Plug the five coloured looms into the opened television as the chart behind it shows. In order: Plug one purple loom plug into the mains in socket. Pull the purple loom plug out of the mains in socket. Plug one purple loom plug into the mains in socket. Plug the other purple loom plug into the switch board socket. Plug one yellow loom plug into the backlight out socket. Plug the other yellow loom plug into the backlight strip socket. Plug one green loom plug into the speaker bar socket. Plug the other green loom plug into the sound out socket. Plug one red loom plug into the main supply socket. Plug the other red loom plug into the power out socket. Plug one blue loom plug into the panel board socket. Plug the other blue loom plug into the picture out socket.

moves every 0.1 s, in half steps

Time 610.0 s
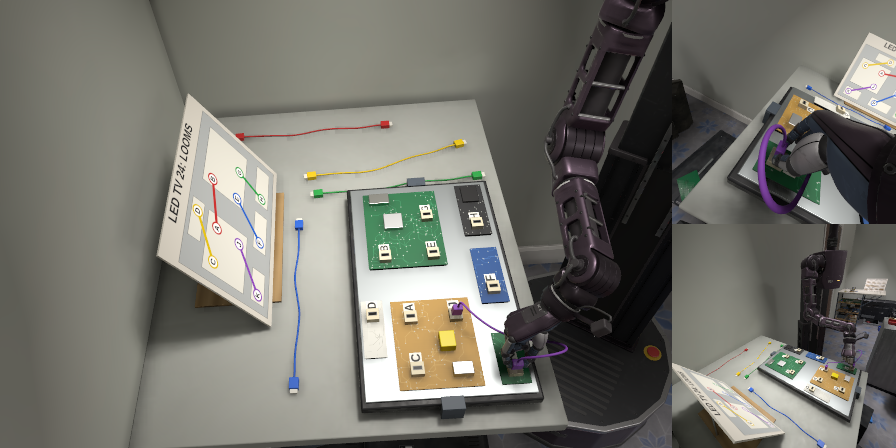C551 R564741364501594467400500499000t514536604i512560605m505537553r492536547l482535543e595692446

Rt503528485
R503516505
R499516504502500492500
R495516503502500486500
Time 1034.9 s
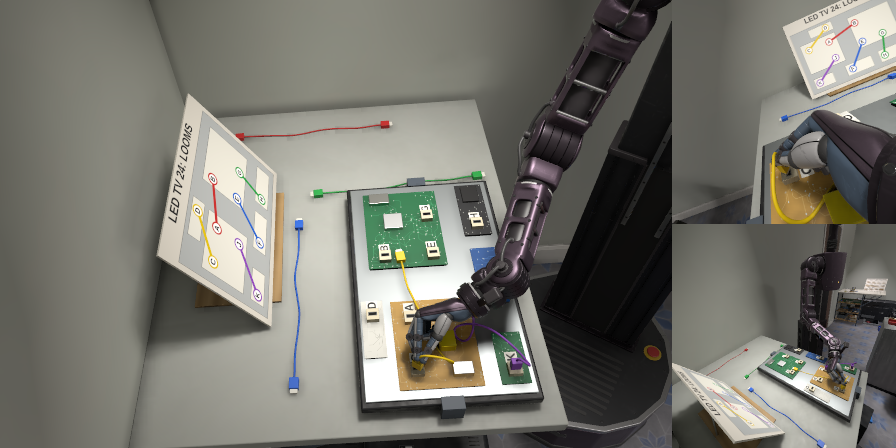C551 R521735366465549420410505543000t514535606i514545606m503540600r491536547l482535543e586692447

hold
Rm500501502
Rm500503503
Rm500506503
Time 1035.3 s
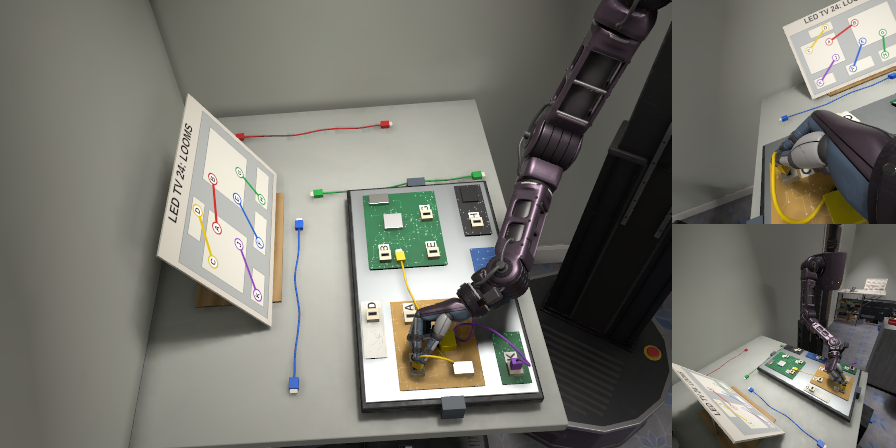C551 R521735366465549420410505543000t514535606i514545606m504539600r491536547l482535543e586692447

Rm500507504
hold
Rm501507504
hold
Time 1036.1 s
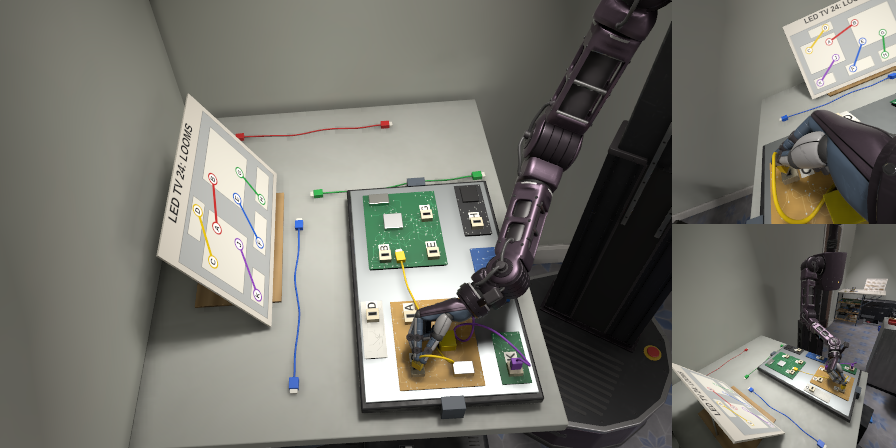C551 R521735366465549420410505543000t514535606i514545606m504540601r491536547l482535543e586692447

R498504499500484500500m499507504
R498504501500478500500m498507504
R498504501500474500500
R498504499500472500500m499507504
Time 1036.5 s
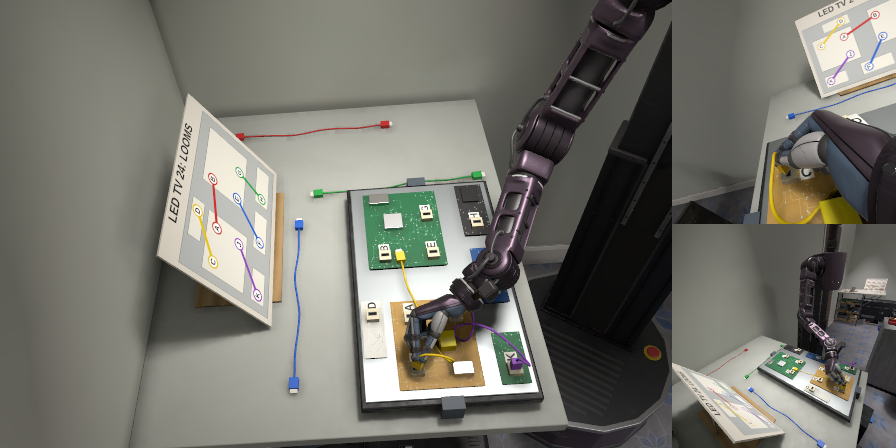C551 R521735366476548416405505531000t514535606i514545606m503540601r491536547l482535543e582692452

R498504499500470500500
R496504499501470498500m500507504
R496504499501470498500
R498504499500474500500m500507504
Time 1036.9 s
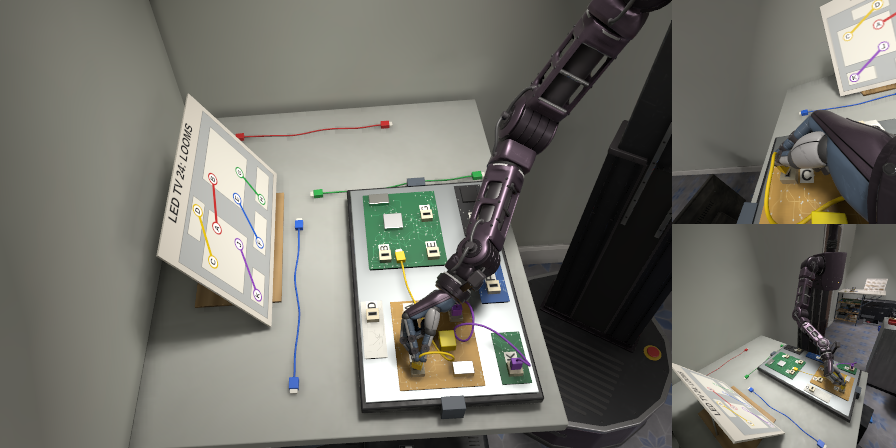C551 R520735367493548413401506511000t514535606i514545606m504540601r491536547l482535543e575689457

R499504498500480500500m501507504
R501504498502488501500
R501502498
Rm500507504
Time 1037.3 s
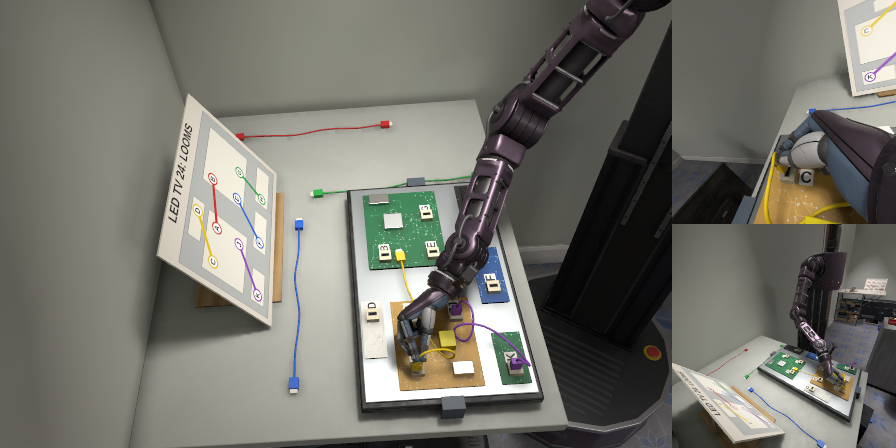C551 R520735367501549413400505501000t514535606i514545606m504541601r491536547l482535543e572688458

Rm499506503
hold
hold
Rm499505503
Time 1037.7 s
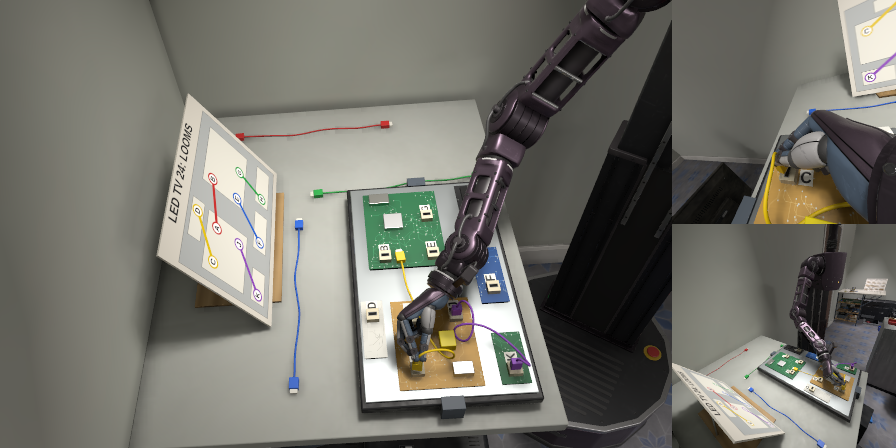C551 R520735367501549413400505501000t514535606i514545606m504542601r491536547l482535543e572688458

Rm499504503
R503500497
R502498499500498500500m499503502
R500496500500496500500
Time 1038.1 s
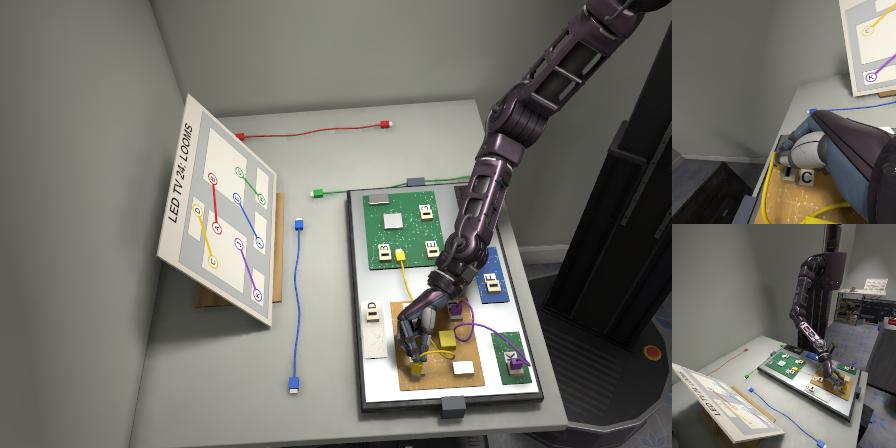C551 R520735366502549413400505500000t513535606i514545606m503543602r491536547l482535543e572687459

R499494502500490500500m500502501
R501496504500484500500m500502502
R501498504500480500500
R501498504500480500500m499502502
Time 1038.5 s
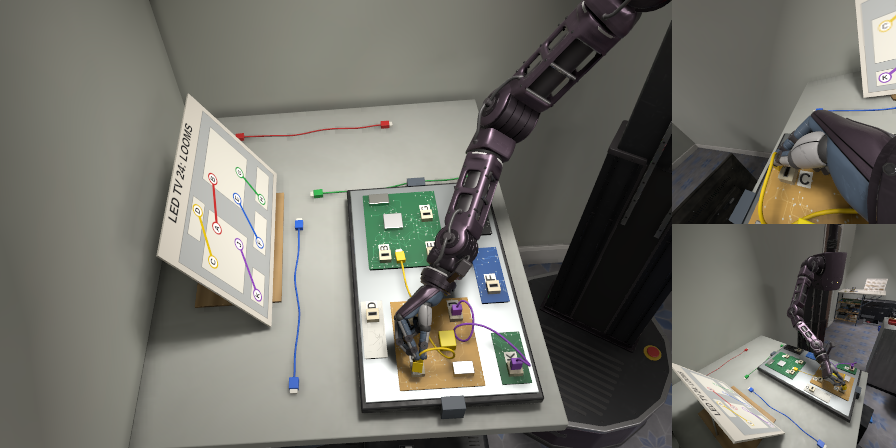C551 R520735367512549414401505489000t513535606i514545606m503543603r491536547l482535543e568685460

R501498502500484500500
Rm499503502
hold
hold
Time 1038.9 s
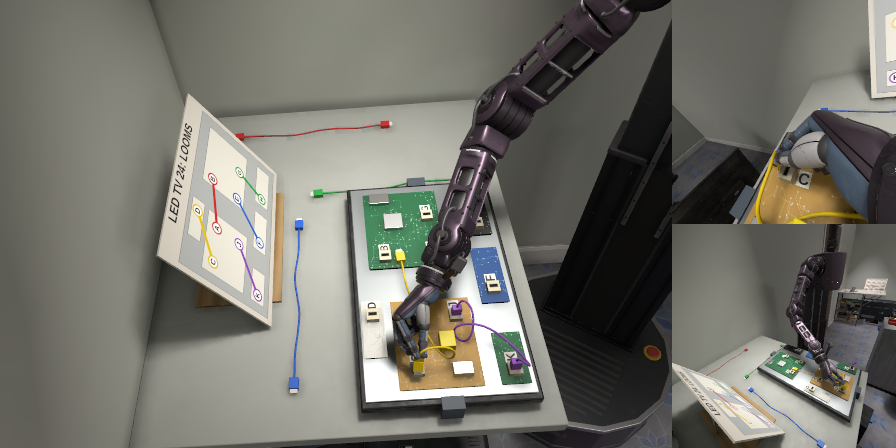C551 R520735368517549414401506484000t513535606i514545606m502543604r491536547l482535543e566684461

hold
hold
R501496496504498499500
R502494494511496499500m499503502
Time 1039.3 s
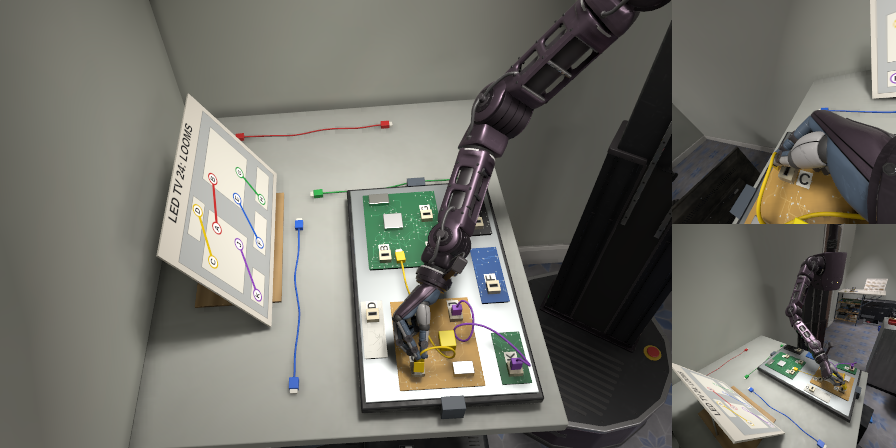C551 R520734367518552416402506483000t513535606i514545606m502543604r491536547l482535543e562681461

R500492492521494498500
R500494494532494497500
R499494496539494497500
R499494496540492498500
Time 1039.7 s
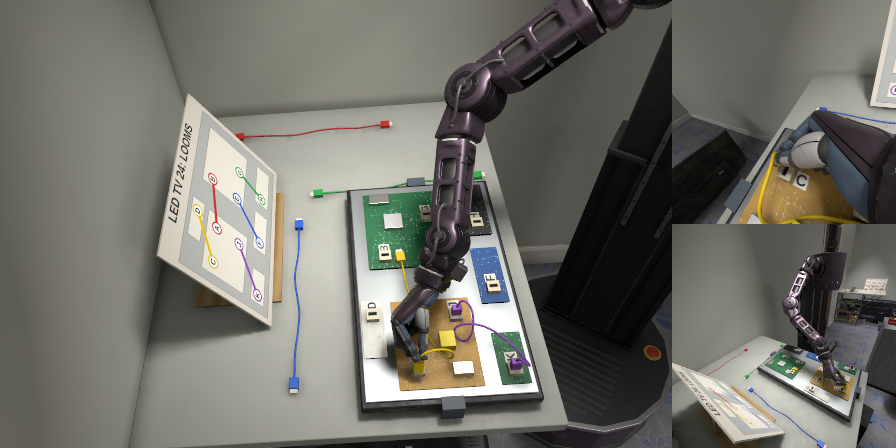C551 R520734366522567429402512481000t513535606i514545606m502544604r491536547l482535543e551670458

R501494496541492496500
R501494496539492497500
R503496497530494497500
R503496497520496498500m499503502
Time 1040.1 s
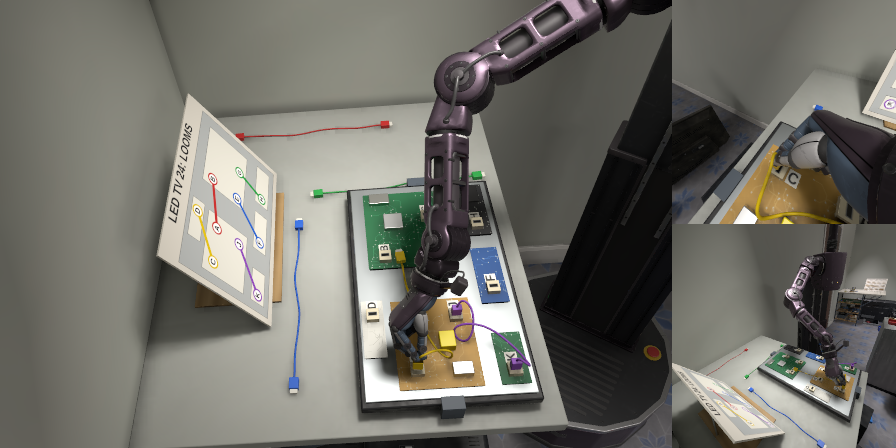C551 R520733366526581448404518480000t513535606i514545606m502544604r491536547l482535543e543657449

hold
hold
hold
hold
hold
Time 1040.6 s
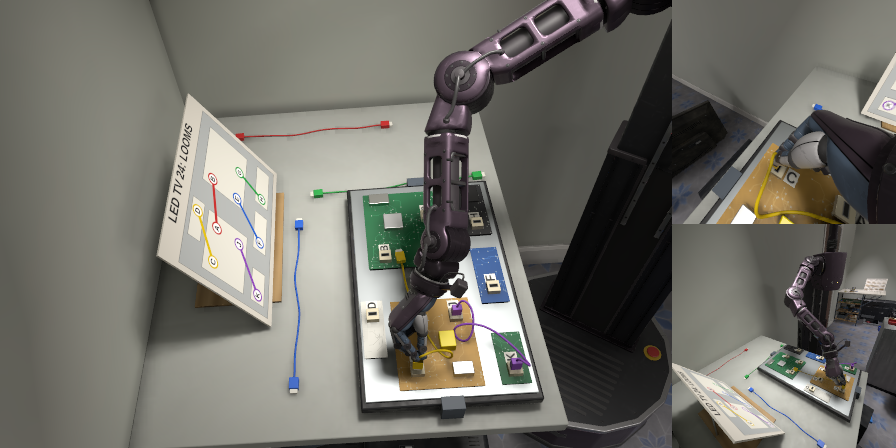C551 R520733366526582450404519480000t513535606i514545606m502544604r491536547l482535543e543655447

hold
R502500499504496499500
R502500499509494498500m499503502
R502500499513490498500
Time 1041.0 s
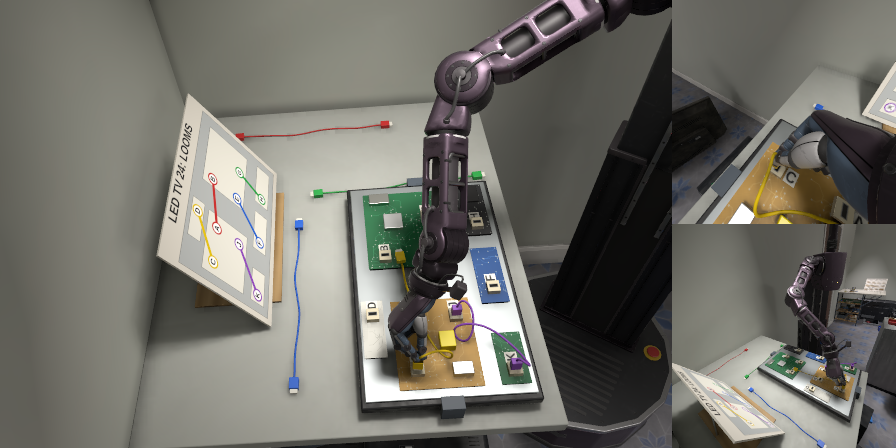C551 R520733366528584454405520478000t513535606i514545606m502543605r491536547l482535543e542654446

R503500497515488498500
R501498498513488498500
R502498499509492498500
R502498501504496499500
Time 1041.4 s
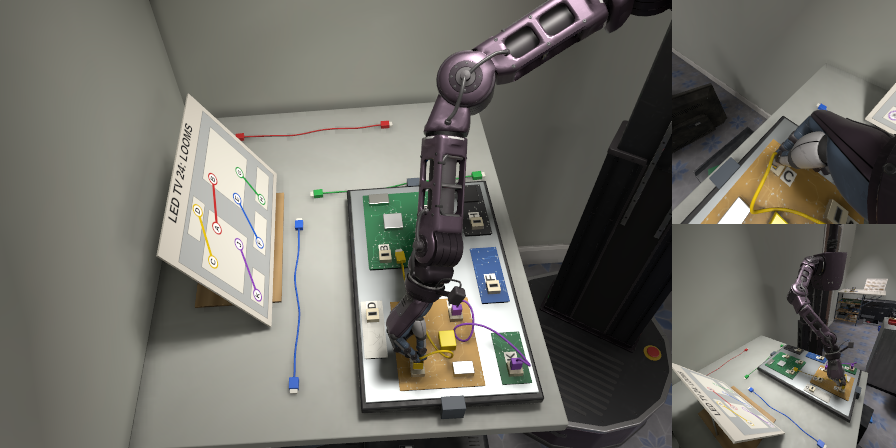C551 R520734366533587463407524473000t513535606i514545606m502543605r491536547l482535543e542651441

hold
hold
hold
Rm499503502
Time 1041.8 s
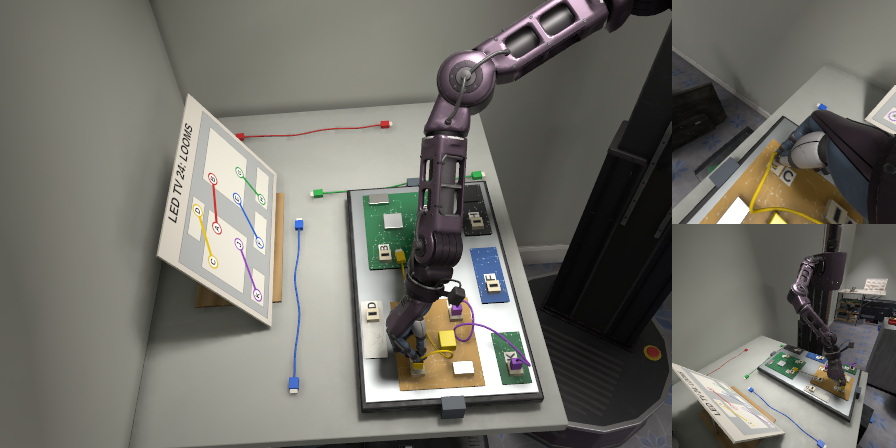C551 R520733366533587463407524473000t513535606i514545606m502543605r491536547l482535543e542651441

hold
hold
hold
hold
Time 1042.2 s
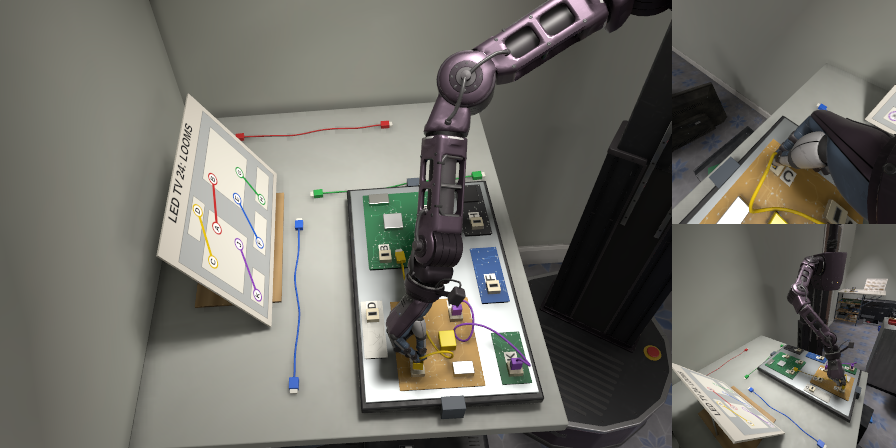C551 R520733366533587463407524473000t513535606i514545606m501543605r491536547l482535543e542651441

hold
hold
hold
hold
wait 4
